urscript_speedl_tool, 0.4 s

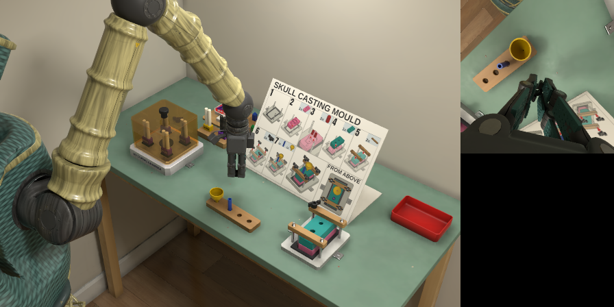R 19 1128 1406, -1 100 1, 9 -1 100, 13. Base. Camera 1230, 0 60 80, 100 0 0

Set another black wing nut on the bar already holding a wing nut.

speedl(in_tool([-0.203, -0.119, -0.048, 0.00, -0.01, -0.67]), a=5)
rq_move(255)
set_base([0.000, 0.000, 0.000])
